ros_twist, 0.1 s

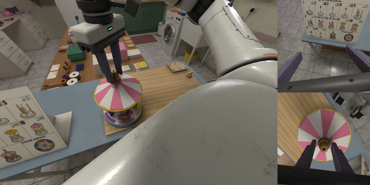R 393 -135 269, 0 0 -100, -43 90 0, 44. L 234 420 351, 64 0 -76, 0 -100 0, 128. Base. Head -37 52. Camera 130 -46 498, 49 -38 -78, -61 -80 0

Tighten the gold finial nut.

right_twist: {linear: {x: 0.000, y: 0.000, z: 0.000}, angular: {x: 0.01, y: 0.00, z: 0.03}}
right_gripper: {position: 0.004}
left_twist: {linear: {x: 0.000, y: 0.000, z: 0.000}, angular: {x: 0.00, y: 0.00, z: 0.00}}
left_gripper: {position: 0.128}
cmd_vel: {linear: {x: 0.000, y: 0.000}, angular: {z: 0.00}}
head: {pan: 0.00, tilt: 0.00}
